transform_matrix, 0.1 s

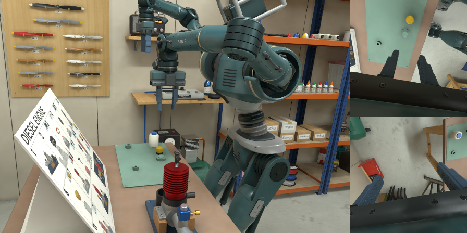R 387 -278 368, 0 0 -100, 0 100 0, 110. L 386 119 194, -2 1 -100, -100 1 2, 40. Base. Camera 630 991 403, -29 -92 -26, -96 29 5
right matrix: -1.000 0.001 0.001 0.387 0.001 1.000 -0.001 -0.278 -0.001 -0.001 -1.000 0.368; gripper: 0.110
left matrix: -0.011 -1.000 -0.015 0.386 -1.000 0.011 0.006 0.119 -0.006 0.016 -1.000 0.194; gripper: 0.040
base: 0.000 0.000 0.000

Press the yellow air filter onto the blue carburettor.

right matrix: -1.000 0.001 0.001 0.387 0.001 1.000 0.000 -0.277 -0.001 0.000 -1.000 0.368
left matrix: -0.059 -0.998 -0.010 0.389 -0.998 0.059 0.002 0.092 -0.001 0.010 -1.000 0.149
